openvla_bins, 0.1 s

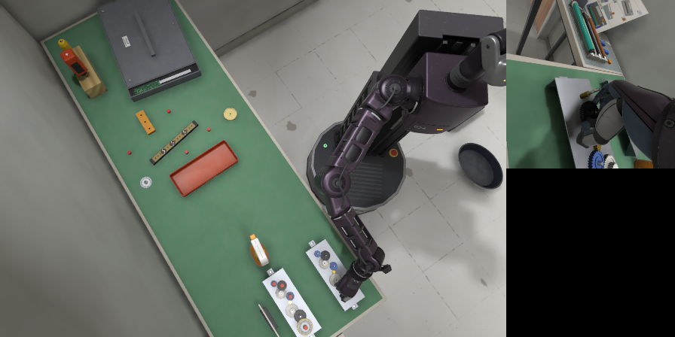R 306 394 1280, -15 19 97, -35 91 -23, 22, tips 14 16 91, 14 62 91, 5 37 57, -8 35 50, -18 34 45. Base. Camera 2234, 0 -25 -97

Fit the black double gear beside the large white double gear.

128 128 128 128 128 128 22 128 128 128 128 128 128 128 128 128 128 128 128 128 128 128 128 128 128
